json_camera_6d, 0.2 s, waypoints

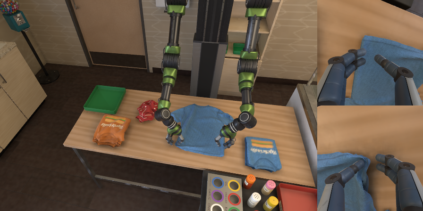R 105 239 1364, 7 78 62, -95 -14 28, 24, tips 0 -21 145, 12 20 146, -12 20 147. L 385 239 1281, -9 76 65, -99 -10 -2, 17, tips 0 18 145, 12 -16 147, -12 -16 147. Base. Camera 1190, -6 -68 -73
{"right": {"position": [0.105, 0.239, 1.364], "rotation": [-0.311, 0.608, -0.731, -0.948, -0.142, 0.285], "gripper": 0.024, "thumb": [0.000, -0.021, 0.145], "index": [0.012, 0.020, 0.146], "middle": [-0.012, 0.020, 0.147]}, "left": {"position": [0.385, 0.239, 1.281], "rotation": [-0.052, 0.647, -0.761, -0.994, -0.104, -0.021], "gripper": 0.017, "thumb": [0.000, 0.018, 0.145], "index": [0.012, -0.016, 0.147], "middle": [-0.012, -0.016, 0.147]}, "base": [0.000, 0.000, 0.000]}

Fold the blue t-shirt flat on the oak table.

{"right": {"position": [0.090, 0.240, 1.362], "rotation": [-0.297, 0.611, -0.734, -0.954, -0.164, 0.250], "gripper": 0.024, "thumb": [0.000, -0.022, 0.145], "index": [0.012, 0.020, 0.147], "middle": [-0.012, 0.020, 0.147]}, "left": {"position": [0.384, 0.237, 1.279], "rotation": [-0.063, 0.647, -0.760, -0.996, -0.093, 0.003], "gripper": 0.017, "thumb": [0.000, 0.018, 0.146], "index": [0.012, -0.016, 0.147], "middle": [-0.012, -0.016, 0.147]}, "base": [0.000, 0.000, 0.000]}
